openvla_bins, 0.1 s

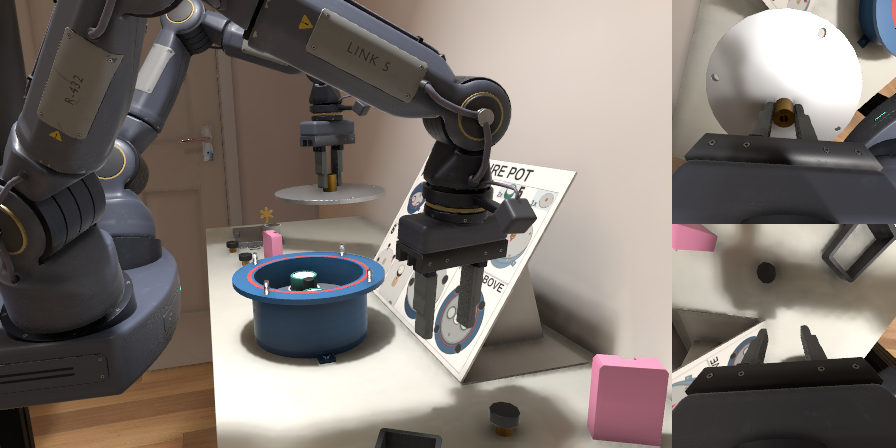R 120 106 550, -2 95 30, -89 12 -43, 47. L -13 -88 1025, 3 98 22, -71 18 -68, 29. Base. Camera 327, -3 -98 -21

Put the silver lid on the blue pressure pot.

137 134 120 124 125 125 108 124 132 110 129 120 127 45 128 128 128
